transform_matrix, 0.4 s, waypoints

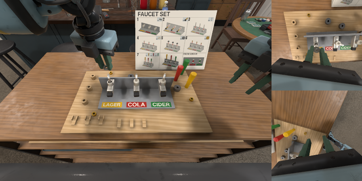R 405 -324 194, 0 0 -100, -86 -50 0, 40. L 494 106 196, 17 -4 -98, -26 -97 -1, 21. Base. Head 0 51. Camera 185 0 438, 63 0 -78, 0 -100 0
right matrix: 0.503 -0.864 0.003 0.405 -0.864 -0.503 -0.004 -0.324 0.005 -0.001 -1.000 0.194; gripper: 0.040
left matrix: 0.951 -0.258 0.168 0.494 -0.255 -0.966 -0.038 0.106 0.173 -0.007 -0.985 0.196; gripper: 0.021
base: 0.000 0.000 0.000
head: -0.001 0.891

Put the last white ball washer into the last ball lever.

right matrix: 0.503 -0.864 0.004 0.406 -0.864 -0.503 -0.004 -0.324 0.005 -0.001 -1.000 0.194
left matrix: 0.952 -0.258 0.167 0.494 -0.255 -0.966 -0.040 0.106 0.172 -0.005 -0.985 0.188; gripper: 0.000
